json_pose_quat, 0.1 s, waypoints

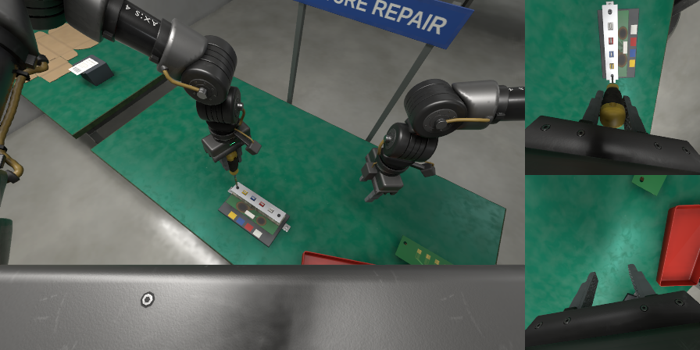R 400 -298 962, 0 0 -100, -100 0 0, 55. L 459 85 1009, 0 0 -100, -63 77 0, 33. Base. Head 0 60. Camera 117 0 1529, 50 0 -87, 0 -100 0
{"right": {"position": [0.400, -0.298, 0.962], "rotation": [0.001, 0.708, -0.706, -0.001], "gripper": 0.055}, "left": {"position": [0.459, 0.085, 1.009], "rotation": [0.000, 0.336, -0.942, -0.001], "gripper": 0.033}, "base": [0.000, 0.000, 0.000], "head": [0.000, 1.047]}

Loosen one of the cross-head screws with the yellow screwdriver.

{"right": {"position": [0.400, -0.298, 0.963], "rotation": [-0.002, 0.708, -0.706, -0.003]}, "left": {"position": [0.459, 0.085, 1.006], "rotation": [0.000, 0.533, -0.846, -0.001], "gripper": 0.000}, "head": [0.011, 1.043]}
